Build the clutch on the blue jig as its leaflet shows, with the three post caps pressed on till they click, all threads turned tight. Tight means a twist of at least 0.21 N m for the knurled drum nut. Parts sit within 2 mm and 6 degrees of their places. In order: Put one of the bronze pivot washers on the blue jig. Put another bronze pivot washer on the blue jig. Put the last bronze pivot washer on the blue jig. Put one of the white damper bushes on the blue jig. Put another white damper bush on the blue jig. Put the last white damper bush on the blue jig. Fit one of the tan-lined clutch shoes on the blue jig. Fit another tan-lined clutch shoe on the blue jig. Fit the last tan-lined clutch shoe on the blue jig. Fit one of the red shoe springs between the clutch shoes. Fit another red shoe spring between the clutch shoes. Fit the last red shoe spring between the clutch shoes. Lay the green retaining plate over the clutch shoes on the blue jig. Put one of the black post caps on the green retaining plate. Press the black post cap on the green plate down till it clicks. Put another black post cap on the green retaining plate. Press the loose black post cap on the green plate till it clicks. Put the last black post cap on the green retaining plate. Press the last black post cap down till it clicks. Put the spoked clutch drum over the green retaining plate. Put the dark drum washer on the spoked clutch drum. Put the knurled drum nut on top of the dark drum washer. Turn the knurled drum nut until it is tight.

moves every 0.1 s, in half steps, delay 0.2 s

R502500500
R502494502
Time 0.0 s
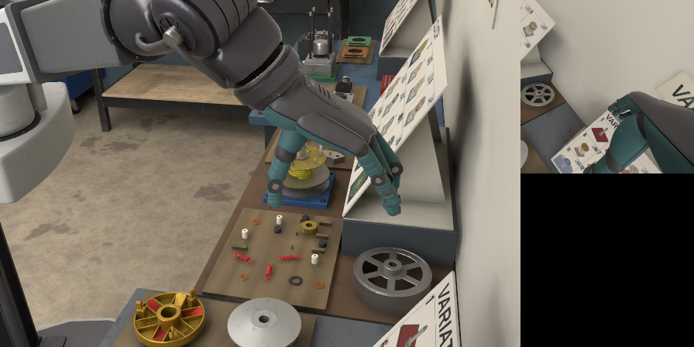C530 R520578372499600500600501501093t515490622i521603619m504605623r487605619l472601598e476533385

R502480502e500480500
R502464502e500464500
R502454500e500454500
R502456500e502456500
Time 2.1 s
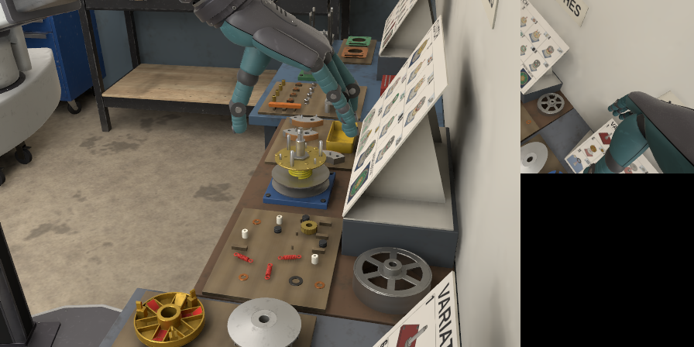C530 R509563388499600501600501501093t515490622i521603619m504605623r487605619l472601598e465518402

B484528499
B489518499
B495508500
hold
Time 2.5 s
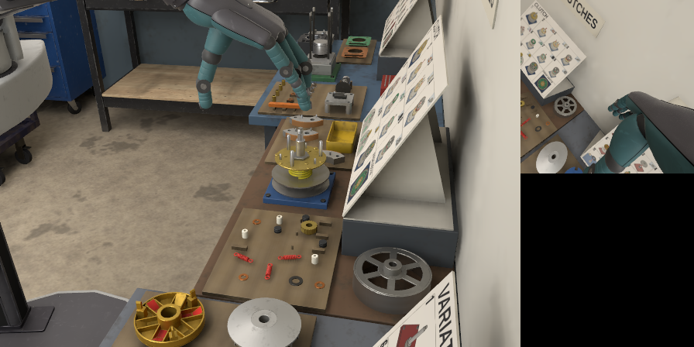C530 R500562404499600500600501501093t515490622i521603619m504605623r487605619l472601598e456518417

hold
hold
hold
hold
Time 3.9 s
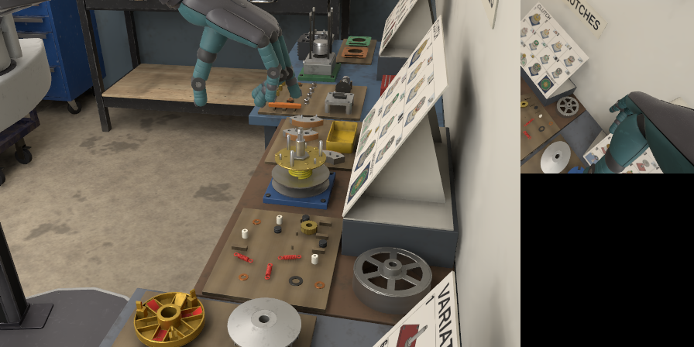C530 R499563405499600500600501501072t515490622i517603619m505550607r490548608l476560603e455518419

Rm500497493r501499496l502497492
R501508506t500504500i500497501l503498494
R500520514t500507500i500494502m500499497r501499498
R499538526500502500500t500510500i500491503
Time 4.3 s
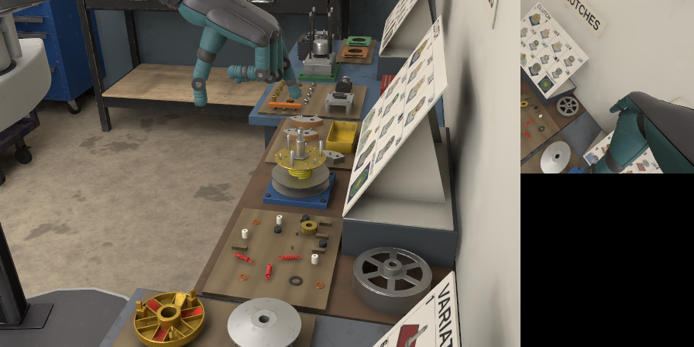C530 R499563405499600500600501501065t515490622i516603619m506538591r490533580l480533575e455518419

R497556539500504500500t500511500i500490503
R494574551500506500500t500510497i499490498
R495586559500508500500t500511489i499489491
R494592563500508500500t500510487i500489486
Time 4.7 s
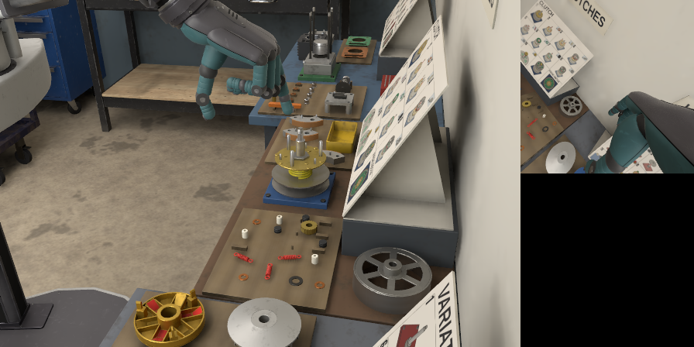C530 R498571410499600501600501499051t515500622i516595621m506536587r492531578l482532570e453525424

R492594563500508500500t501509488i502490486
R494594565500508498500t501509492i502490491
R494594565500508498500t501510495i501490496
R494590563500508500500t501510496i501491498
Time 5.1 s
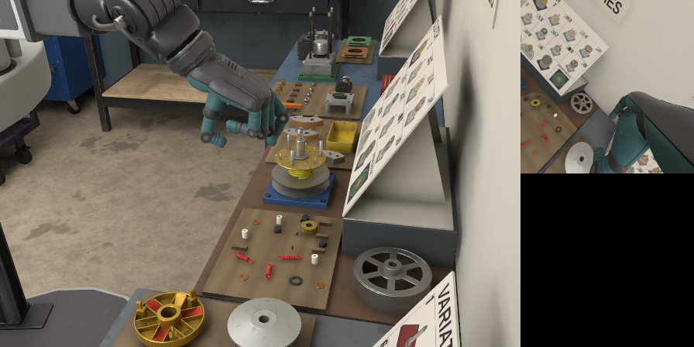C530 R496591424499600501600501493030t516513610i516580609m506536587r492531578l482532570e450542438

R493584559500508500500t501511498i501494500
R494574549t501504499i501495500
R495560539500504500500t500502500i500496500
R498544531
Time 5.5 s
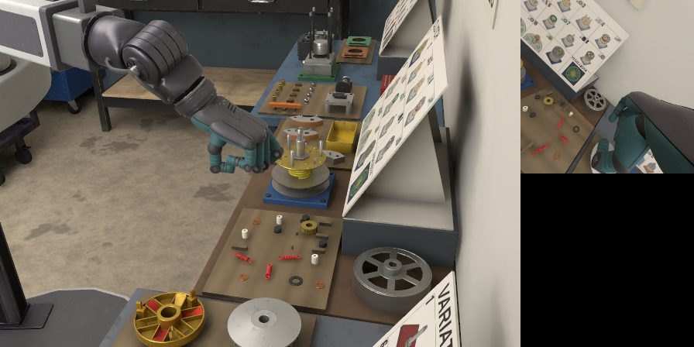C530 R494611438500600500599500487013t517525604i517570605m506536587r492531578l482532570e446559452

R498530520t500501500
R499518512t500499499
Rt500503498i501495497m500500498r500500498l501500499
Rt500501500i500499500m500501500r499500500l500501500
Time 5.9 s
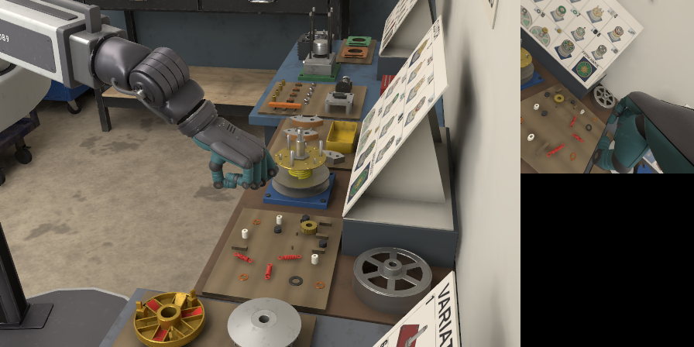C530 R493621445500600500599500485009t517527604i518566605m506536587r492531578l482532570e445567459

Rt500502500i500498499m500501500
Ri499502501m500500501
Rl501500501
Rr501500500
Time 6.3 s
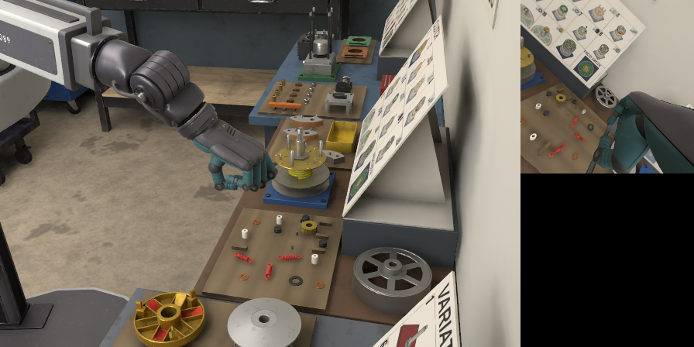C530 R493622446500600500599500485006t517529604i518565605m506536587r491531578l481533570e444568459

Ri500501500
hold
Rr500500499
hold
R504500500
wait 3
R503508512501506510500
R505516526502512518500
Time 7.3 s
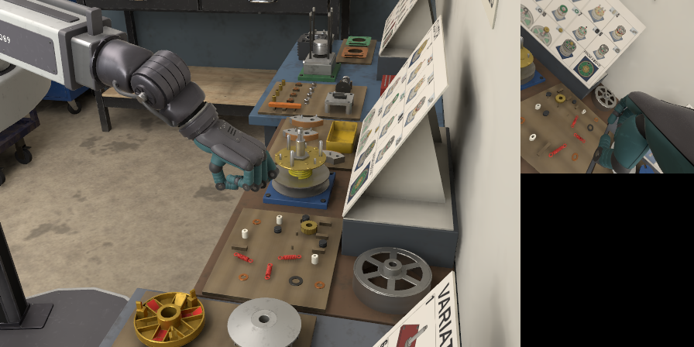C530 R493622445500600500599500485007t517529603i518566605m506536587r492532578l482532571e445568459

R506524546505524522500
R506534564507538521500
R505546576506552513500
R504552580505564505500
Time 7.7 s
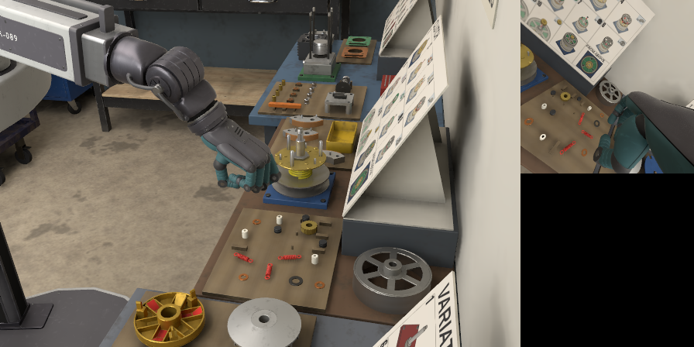C530 R493625451490599503596511475007t517529603i518566605m506536587r492532578l482532571e450568465

R502556578502570502500
R501558574500572498500
R500562568498568496500
R500566563493562495500
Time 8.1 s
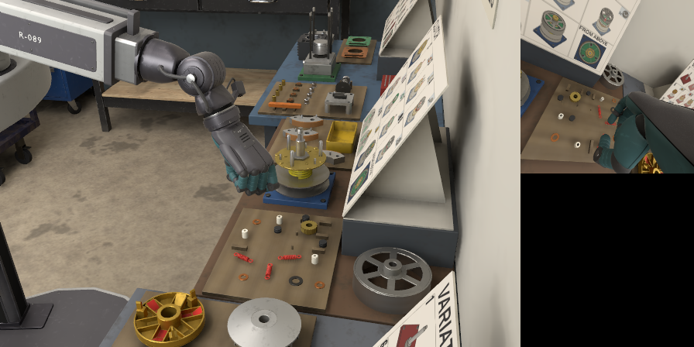C530 R494636468486598511575518436007t517529603i518566605m506536587r492532578l482532571e454576485

R500564548487550492500
R502556534483536490500
R502542520481524492500
R501530510483514496500
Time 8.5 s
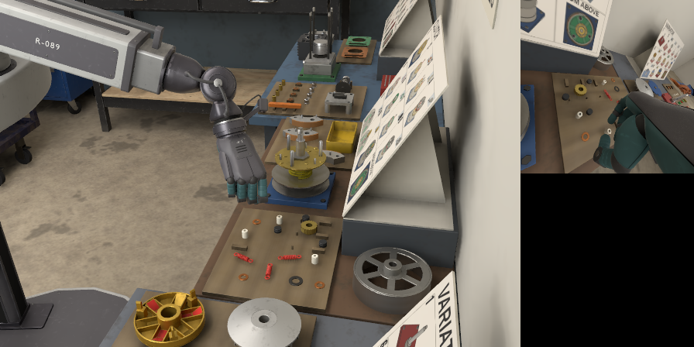C530 R493650482496600508539509408007t517529603i518566605m506536587r492532578l482532571e458589504

R500518504490506497500
R500510500496502499500
hold
hold
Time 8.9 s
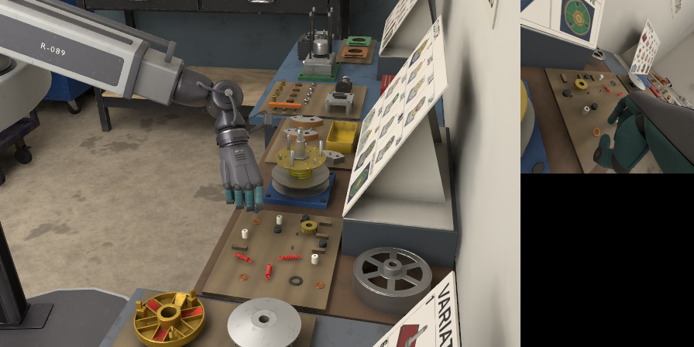C530 R494657484501600496527496404007t517529603i518566605m506536587r492532578l482532571e459598512

hold
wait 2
R506512497
R510522497
R510524497
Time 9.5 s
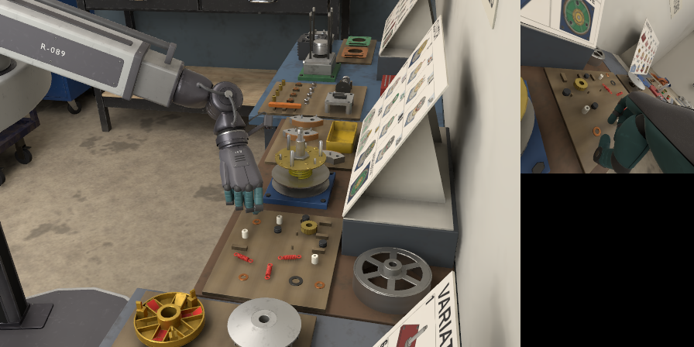C530 R494658484501600496527496404007t517529603i518566605m506536587r492532578l482532571e459598512

R506522497
R504520498
R502516498
R502510500
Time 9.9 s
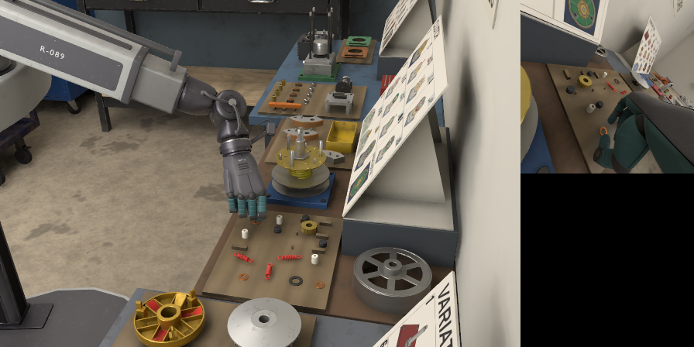C530 R495663484501600496527496404007t517529603i518566605m506536587r492532578l482532571e461602512

R502506500
R502504500500502500500
Rt501500501i500500501
R502502500500500500500
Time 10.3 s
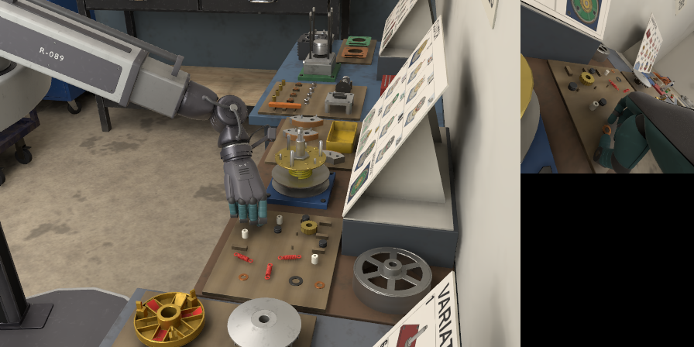C530 R495665484501600496527496404006t517530603i518566604m506536587r492532578l482532571e461604512

hold
Rt501501501i500499500
R502504498t500505500i500495499
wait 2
Ri500496500
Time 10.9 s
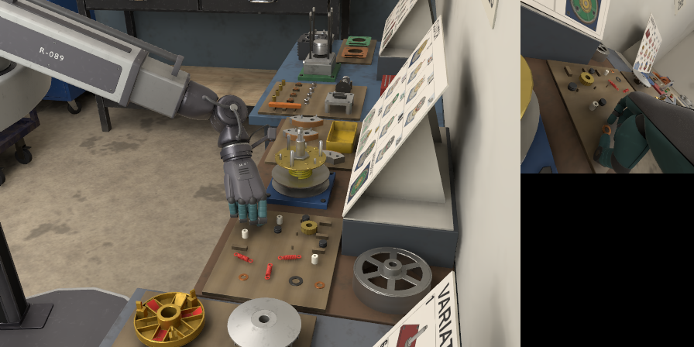C530 R495665484501600496527495404005t517531604i518565605m506536587r492532578l482532571e462604512

Ri501496500
Rt501499501i501496499
Rt500499500i500499499
Rt500503499i500497498m500499498r500499497l501500498
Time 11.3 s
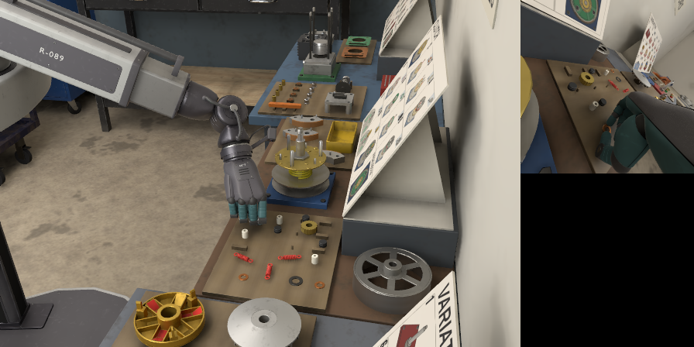C530 R495665484501600496527495404000t517534603i519561604m506536587r492532578l482532571e462604512

Rt501505498i501495497m500498496r500499496l501499496
R500500500t501505498m500498496r500499496l502499496
R500492498t501506497i501493496m500498496r500499496l502499496
R502478500500502500500m500498496r500499496l502500496
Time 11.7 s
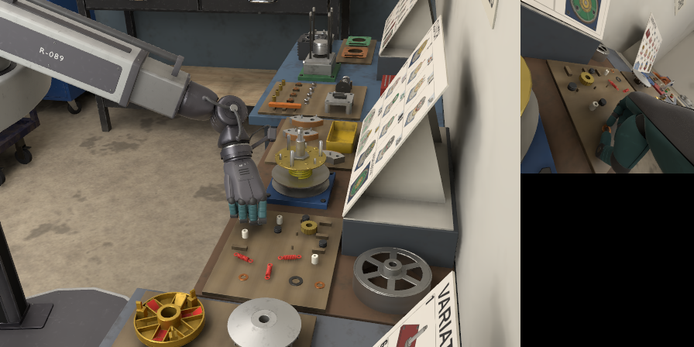C530 R495665484501600496527495404000t517534604i519560604m506535585r492531577l482532569e462604512

R501460508500508500500i501492496m500499496r500499496l501499496
R498446518500518500500m500499496r500499496l501499496
R499436540502532502500m500499496r500499496l500499496
R502434564502546502500t500506496m500499496r500499496
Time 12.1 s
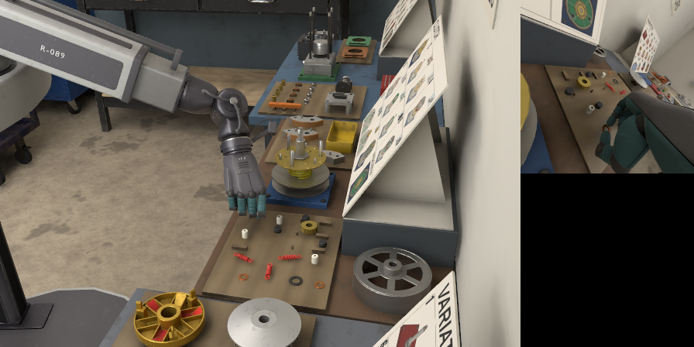C530 R495660484501600496524495403000t518535604i519560604m506533580r492530573l484531563e462600513

R510438579502556502500m500499496r500499496l500500498
R519446584504560501500m500499496r500499496l501501498
R531454587504564501500
R539458586504564500500m500500497r500500496l500501499
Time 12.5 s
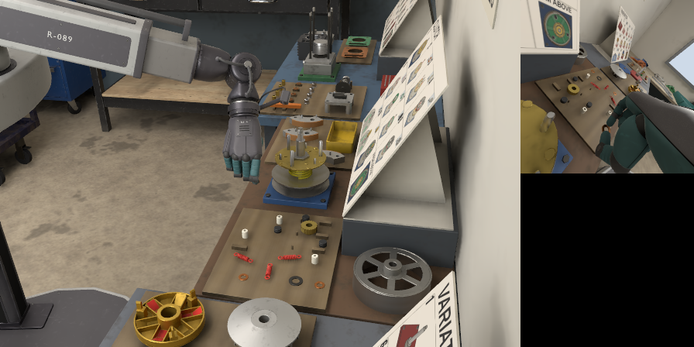C530 R495646497500600496492496400000t518535604i519560604m507532575r492529568l483530559e470589525

R548466581504560500500
R554472574504554501500
R554480562504542501500m500501498r500501498
R548490548504530500500
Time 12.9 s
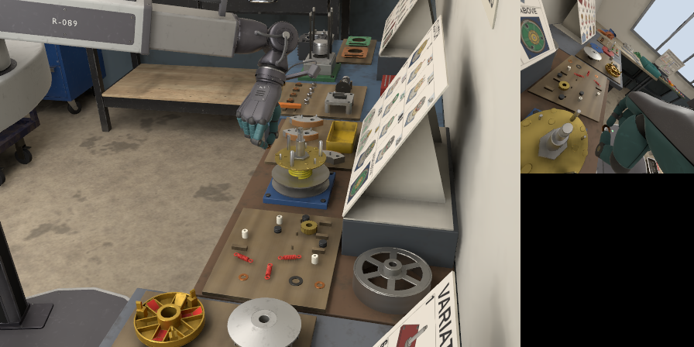C530 R503636516500600498448498415000t518535604i519560604m507532572r492528565l483531557e490581538

R536502532502520500500
R525510519502512500500
R513512508502506500500
R506510501
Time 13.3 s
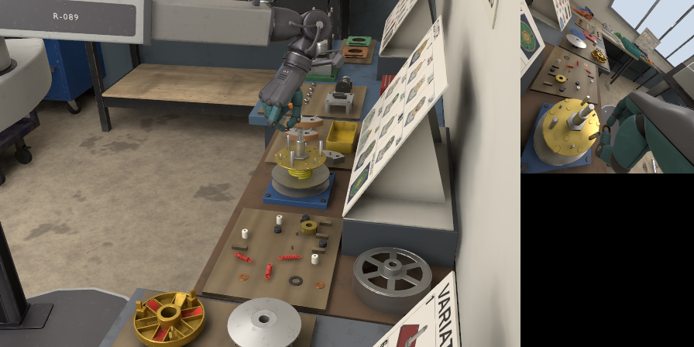C530 R513634527500600499428499430000t518535604i519560604m507533570r492529564l483531557e506579545

hold
hold
hold
hold
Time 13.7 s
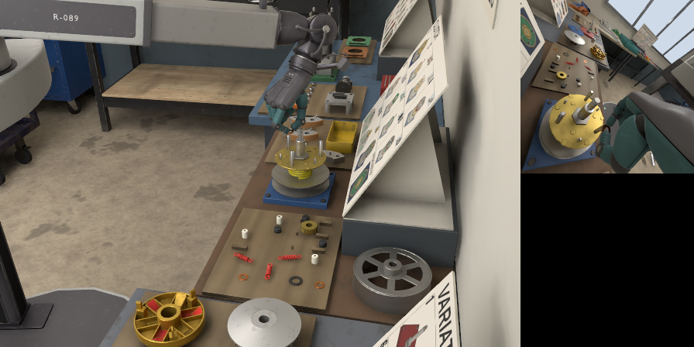C530 R515636528500600500427500432000t518535604i519560604m507533570r492529564l483531557e509580545

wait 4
R500500498
hold
R500500498
hold
hold
R500500496
R499500494
R499500494
R497500494
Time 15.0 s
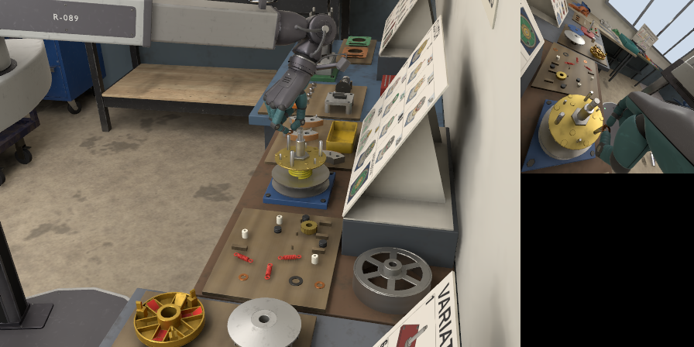C530 R514636528500600500427500432000t518535604i519560604m507533570r492529564l483531557e508580545

R497500494
R499500492
R499504494
R500508496
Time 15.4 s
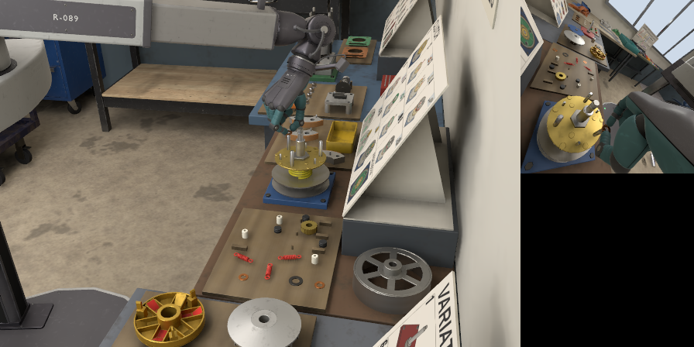C530 R514636527500600500427500432000t518535604i519560604m507533570r492529564l483531557e508580544

R500510498
R502510498
R500514498
R500514498
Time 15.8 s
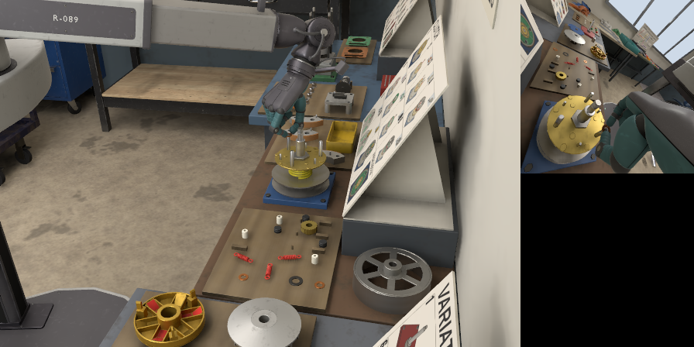C530 R514637527500600500427500432000t518535604i519560604m507533570r492529564l483531557e508582544

R500512498
R502512498
R502510498
R500510498
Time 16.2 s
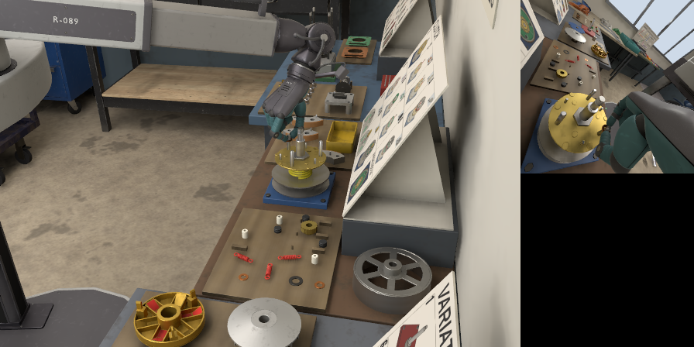C530 R514640527500600500427500432000t518534604i519560604m507533570r492529564l483531557e508584544

R500510498
R502512498
R502512498
R500510498
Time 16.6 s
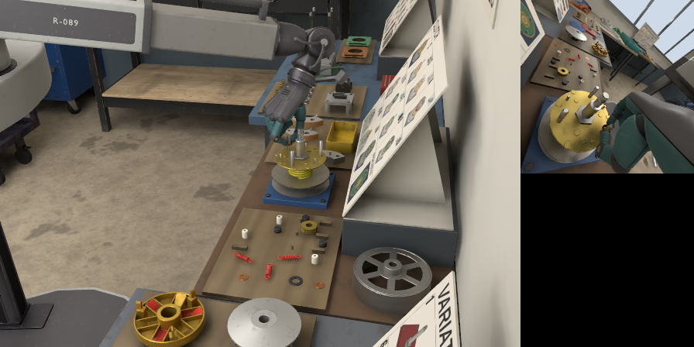C530 R514642527500600500427500432000t518535604i519560604m507533570r492529564l483531557e508586544

R500510498
R500512500
R502510500
R502504498
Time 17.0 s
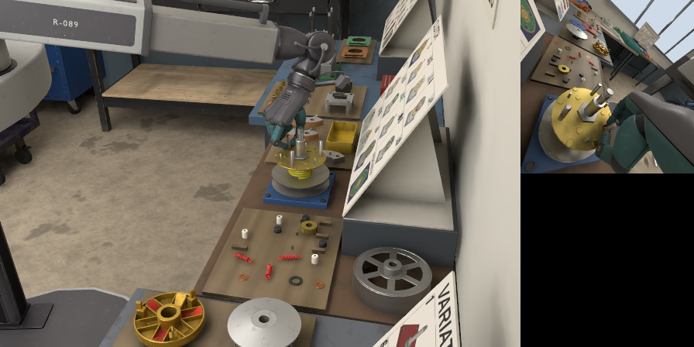C530 R514645527500600500427500432000t518535604i519560604m507533570r492529564l483531557e508588544

hold
hold
Rt500505497i501494497
Rt500502499i500498499
Rt500499500i500501500r500500501
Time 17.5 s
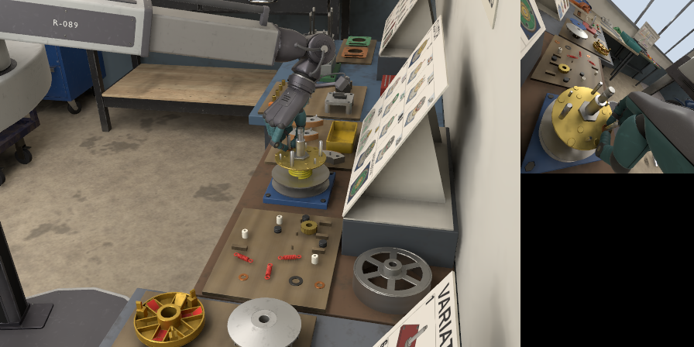C530 R514646527500600500427500432000t518534604i519560604m507533570r492529564l483531557e508589544

Rr500500501
Rt500498500r500500499
Rt500498500i500502501r500500499
Rt500496500i499504501
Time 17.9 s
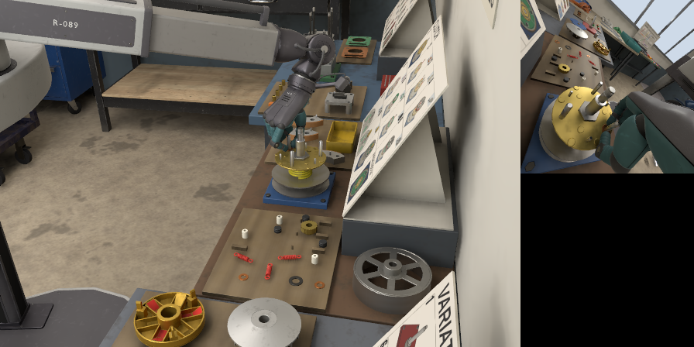C530 R514646527500600500427500432000t518534604i519560604m507533570r492529565l483531557e508589544

Ri499507502m500500504r500500503l500500503
Ri499508502m500501505r499501507l500499505
Rt500499500i499507501m500502512r499501505l500501509
R500498498i499506501m500501507r499500503l500500505
R500484498m500501504r500501503l500501504
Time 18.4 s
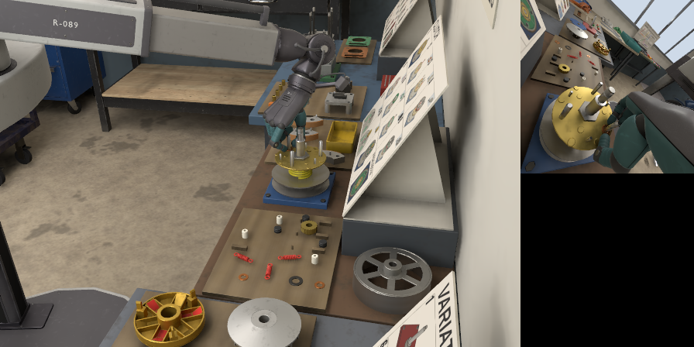C530 R514646527500600500427500432004t518530604i518564605m507533573r492529568l483531559e508589544

R500468498i500501501m500501503r500501503
R500450496i500497500m500502507r500501503l500501502
R497442492500498500500r499501503l500501502
R484454472500490500500i500497499m500501503r499501503l500501502
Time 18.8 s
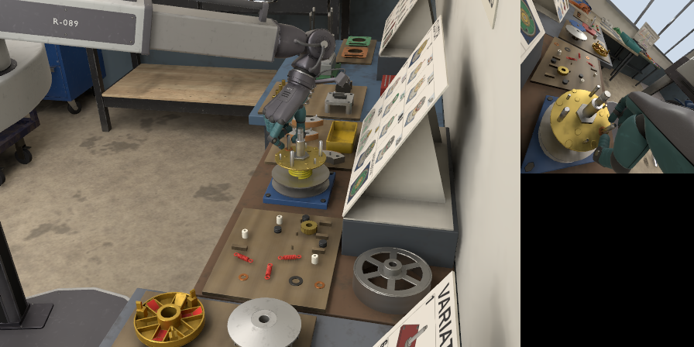C530 R514642527500600500427500432007t518529604i517570606m507534580r492530573l482531565e508586544

R470472449500482502500m499501502l500501502
R456490423498474502500r500500502l500501502
R450504405498466500500l500500502
R451512395498458500500
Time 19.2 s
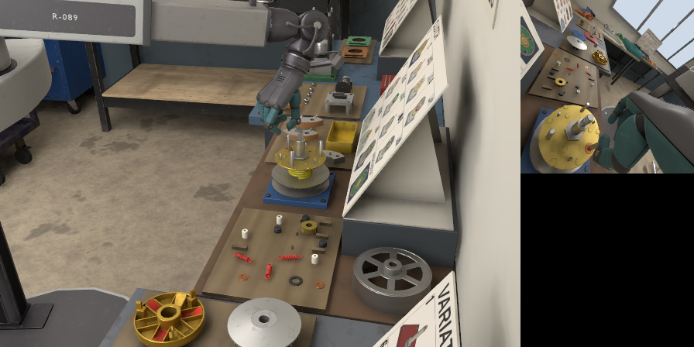C530 R510632521500600500432500427007t518529604i518567605m507536586r491531577l482532567e502577539

R456518393496452500500l500500502
R460522392496450500500
R464526392496448500500
R468528389496446499500l500500501
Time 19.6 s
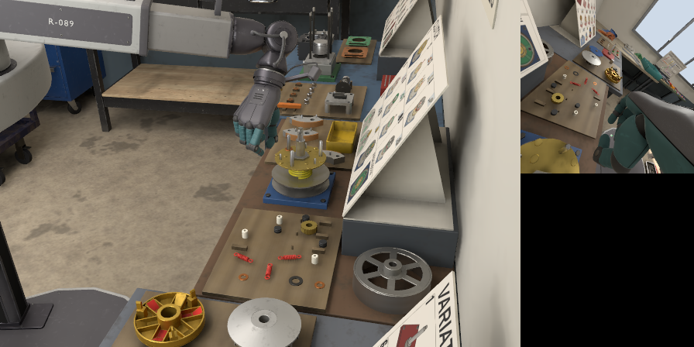C530 R499634499499600499457499410007t518530604i518566605m506536587r491531578l482532569e484579524

R472530389496446499500
R476532390496448499500
R482536391496450499500
R487540393496454499500
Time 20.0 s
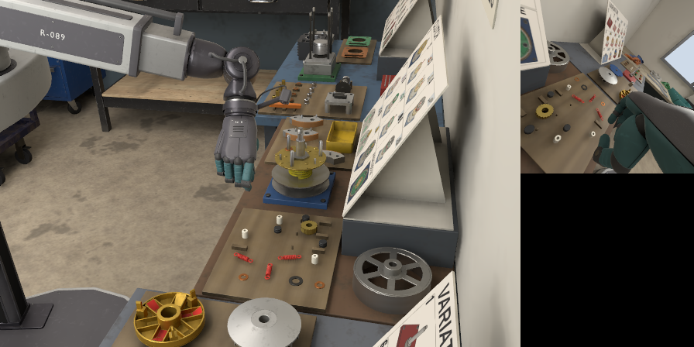C530 R493639478500600498491498400007t518529604i518566605m506536587r491531579l482532570e466583506

R491542398496460499500
R495542414496470499500
R500540432498478498500
R503536455498484498500
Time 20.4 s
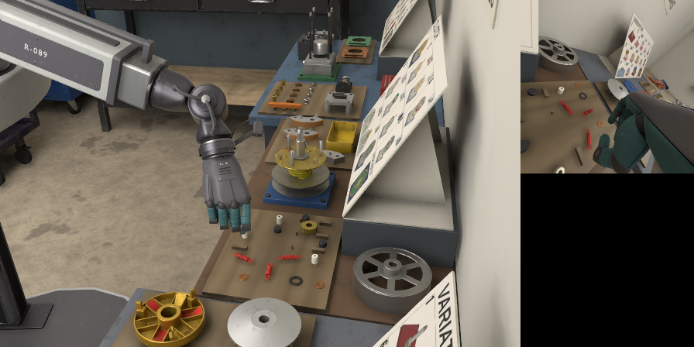C530 R488649452501600497530497405007t518529604i518566605m506536587r491531579l482532570e454590486

R503532475498490498500
R502522488
R501512496
R502506500500500500500
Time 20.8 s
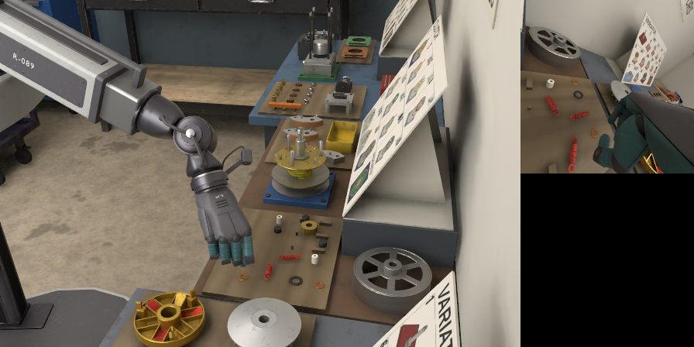C530 R488656442502600496542496409007t518529604i518566605m506536587r491531579l482532570e451597476

hold
hold
hold
hold
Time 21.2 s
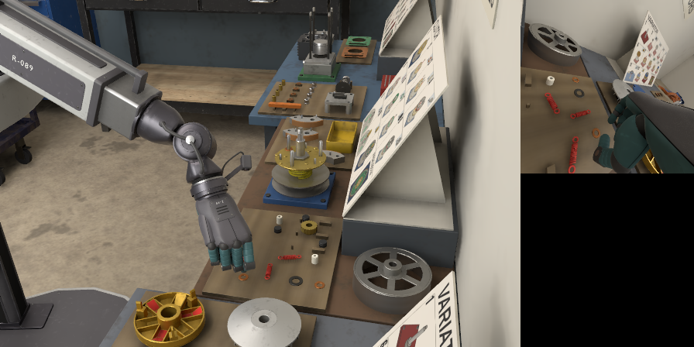C530 R488658441502600496543495410007t518529604i518566605m506536587r491531579l482532570e451599475

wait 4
R504512501
R506522501
R508524501
R506524501
R504520501
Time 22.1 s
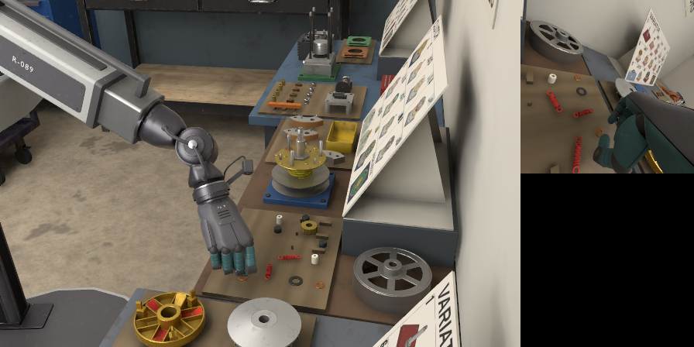C530 R489661441502600496543495410007t518529604i518566605m506536587r491531579l482532570e452601475

R502514500
R502510500
R502508500
hold
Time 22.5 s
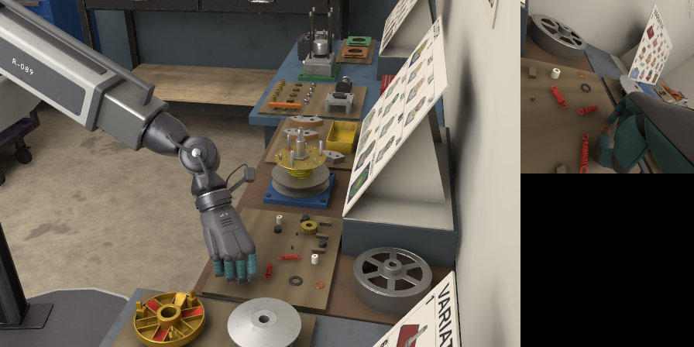C530 R489665441502600496543495410007t518529604i518566605m506536587r491531579l482532570e453604475

hold
Rt500503501i500497500
R502506498t500504501i501496500
Ri501496500
Rt500503501i500495500
Ri500495499
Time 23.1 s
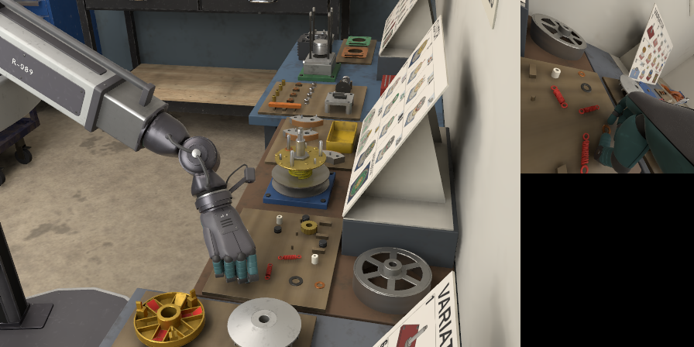C530 R490665441502600496543495410004t517531603i518565605m506536587r491531579l482532570e453605475

Rt500502501i500495499
Rt501502501i501495499
Rt500499500i500499499
Rt501502499i501497498m500499498r500500497l501500499
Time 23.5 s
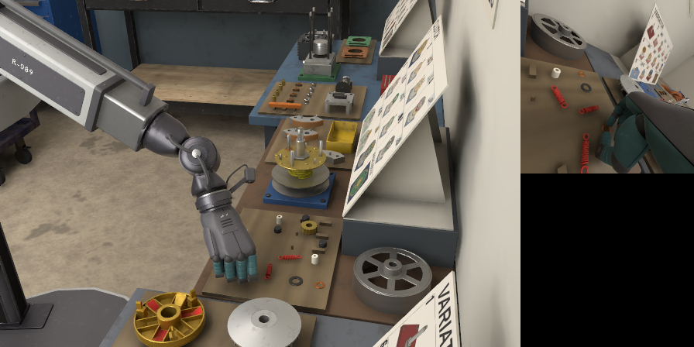C530 R490665441502600496543495410000t517534603i519560604m506536587r491531579l482532570e453605475

Rt501504498i501494497m501498496r500499496l501499496
R500498498t501505498i501494497l502499496
R502488498m501498496r500499496l502499496
R505472505500496500500i501493496m500498496r500499496l502500496
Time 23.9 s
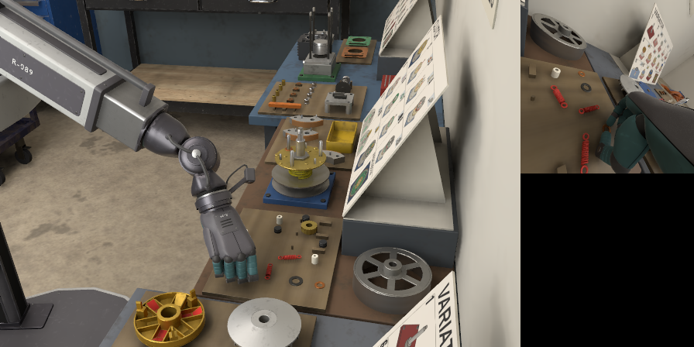C530 R489665441502600496543495410000t518534603i519560604m506535584r491531576l482532568e453605475

R508454519500492500500m500498496r500499496l501499496
R515444540500486500500m500499496r500499496l501499496
R526440565502478502500m500499496r500499496l500499496
R532442583502470502500t499504497m500499496r500499496
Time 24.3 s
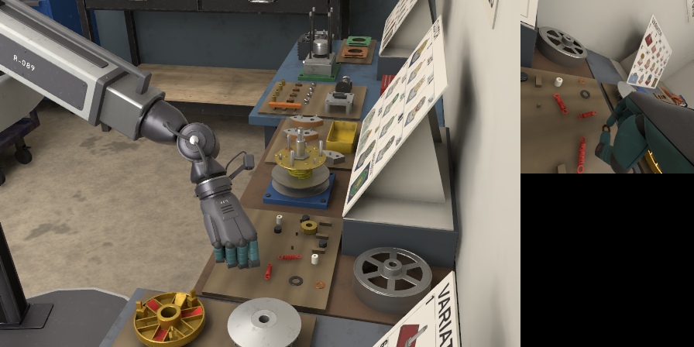C530 R491657444502600496547495412000t518534604i519560604m507533580r491530573l484531562e453599476

R538446592502464500500m500499496r500499496l500500498
R540452598502460500500m500499496r500499496l500501498
R541458602502458502500
R541462602502458502500m500500497r500500496l500501499
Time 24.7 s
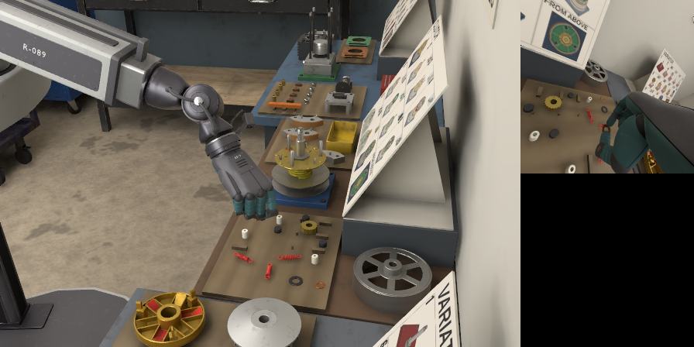C530 R497646460502600497563496423000t518535604i519560604m507532576r492529569l484530559e453588487

R541464604502458502500
R541470602502460502500
R541474600504464501500m500501498r500501497
R537482590504472501500
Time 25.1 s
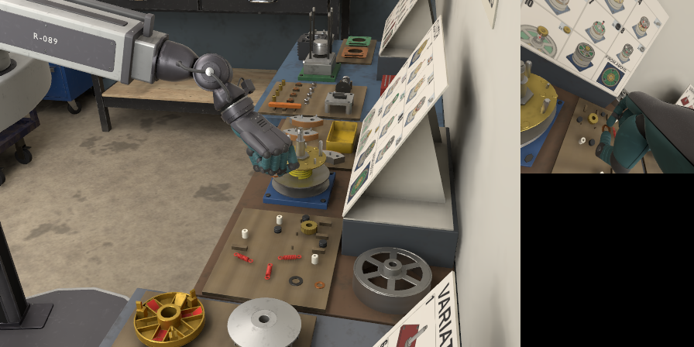C530 R505637482501600498584498446000t518535604i519560604m507531572r492528566l483531557e456581499

R531490575502478500500
R523502558502486500500
R517510538502492500500
R510512519502494500500
